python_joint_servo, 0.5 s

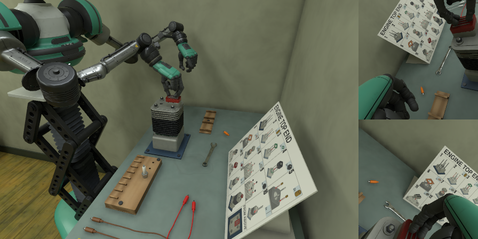R joints 64 11 -71 94 28 -91 69, 496 70 259, 1 0 -100, 100 2 1, 16, tips 15 31 125, 24 62 125, 6 62 125, -10 40 66, -21 39 60. L joints 25 44 -3 101 65 -87 -25, 490 310 278, -1 2 -100, -77 64 2, 10, tips 18 -29 106, 17 -64 108, 7 -44 74, -10 -40 66, -21 -39 59. Torso joints 387. Base. Camera 747 -676 582, -25 83 -49, 96 28 -1
right.servo_j([1.122, 0.198, -1.244, 1.632, 0.491, -1.586, 1.209])
right.gripper.move(0.016)
right.move_thumb(0.015, 0.031, 0.125)
right.move_index(0.024, 0.062, 0.125)
right.move_middle(0.006, 0.062, 0.125)
right.move_ring(-0.010, 0.040, 0.066)
right.move_little(-0.021, 0.039, 0.060)
left.servo_j([0.436, 0.768, -0.058, 1.766, 1.128, -1.514, -0.429])
left.gripper.move(0.010)
left.move_thumb(0.018, -0.029, 0.106)
left.move_index(0.017, -0.064, 0.108)
left.move_middle(0.007, -0.044, 0.074)
left.move_ring(-0.010, -0.040, 0.066)
left.move_little(-0.021, -0.039, 0.059)
torso.move(0.387)
base.move(0.000, 0.000, 0.000)

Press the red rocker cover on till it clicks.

right.servo_j([1.118, 0.197, -1.279, 1.601, 0.498, -1.552, 1.222])
right.move_thumb(0.015, 0.031, 0.124)
right.move_index(0.024, 0.063, 0.126)
right.move_middle(0.006, 0.063, 0.126)
right.move_ring(-0.010, 0.040, 0.067)
right.move_little(-0.021, 0.039, 0.059)
left.servo_j([0.448, 0.766, -0.064, 1.751, 1.128, -1.516, -0.434])
left.move_middle(0.006, -0.044, 0.074)
torso.move(0.386)
